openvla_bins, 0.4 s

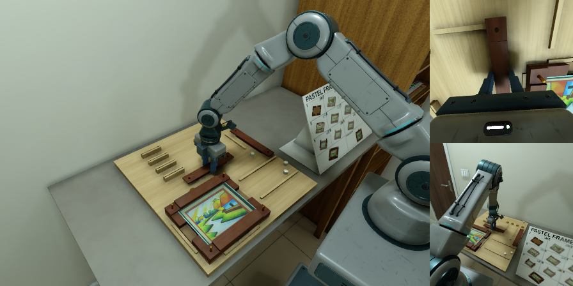R -20 81 987, -3 76 64, 65 51 -57, 33. Base. Camera 731, 4 -77 -63

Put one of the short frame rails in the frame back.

126 122 103 127 146 143 0 128 128 128
